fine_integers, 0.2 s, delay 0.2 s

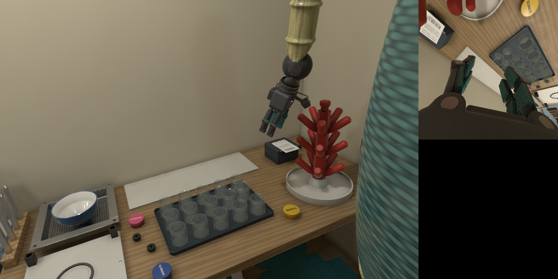R 607 -310 292, 37 3 -93, -19 98 -4, 62. Camera 72 430 673, 70 -58 -42, -67 -74 -9
60681,-31041,29158,-2683,27466,-92,6228

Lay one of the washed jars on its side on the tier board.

59035,-24032,22357,-4483,25941,1000,6227
